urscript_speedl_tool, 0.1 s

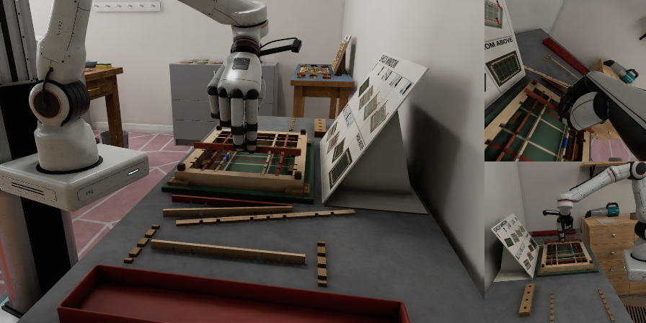R 11 236 774, -1 100 -4, -18 -4 -98, 1, tips 21 55 176, 33 78 178, 9 78 178, -14 60 80, -31 60 72. Camera 314, 0 34 94, 100 0 0

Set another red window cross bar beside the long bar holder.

speedl(in_tool([0.016, 0.234, 0.010, 0.03, 0.00, -0.02]), a=5)
rq_move(255)
set_thumb([0.000, 0.000, 0.000])
set_index([0.000, 0.000, 0.000])
set_middle([0.000, 0.000, 0.000])
set_ring([0.000, 0.000, 0.000])
set_little([0.000, 0.000, 0.000])
